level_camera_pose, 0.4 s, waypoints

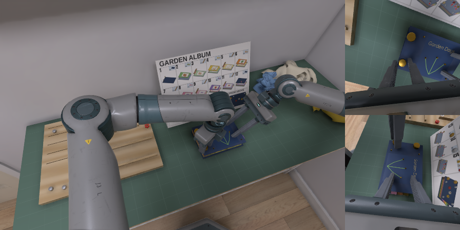R 258 668 398, -56 80 -19, -32 0 95, 50. L 139 668 315, 0 100 0, 70 0 71, 33. Base. Camera 1522, 1 82 57, 100 -1 0
R564667350444580481468500595050 L535667329500600500570500571033 B500500500

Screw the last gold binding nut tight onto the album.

R564668349444581481468500595049 L535667329500600500473500596033
